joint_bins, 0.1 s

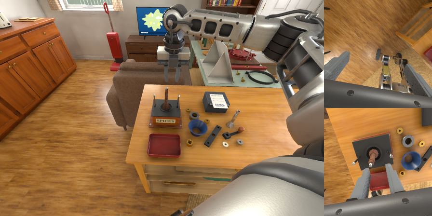R joints 97 50 -92 90 -89 92 68, 499 -275 264, 5 -3 -100, -48 -88 0, 32. L joints -26 136 39 95 131 -90 30, 417 289 426, 0 0 -100, 0 -100 0, 110. Torso joints 455. Base. Head -27 46. Camera 113 -35 549, 62 -31 -72, -45 -89 0

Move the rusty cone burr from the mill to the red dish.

126 125 118 124 132 118 128 73 128 128 128 128 128 128 128 255 127 128 128 128 128 128
